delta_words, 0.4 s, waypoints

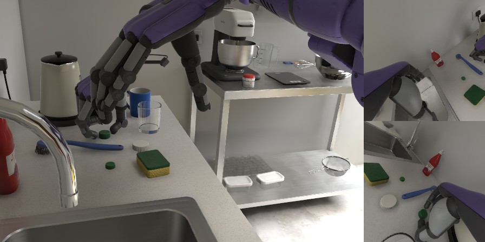R -232 484 1050, -2 100 -3, -70 -4 -72, 27, tips 29 44 196, 29 120 198, 11 76 130, -18 70 116, -37 69 105. L -42 238 673, 0 100 0, 96 0 27, 168, tips 26 19 216, 37 -182 218, 7 -183 219, -22 -184 213, -49 -181 180. Camera 491, 2 38 93, 100 -4 0

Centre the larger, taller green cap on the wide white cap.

R right 0 tipaway 0 close 18t500512499i501489500m500500501r500500500l500500500 L right 0
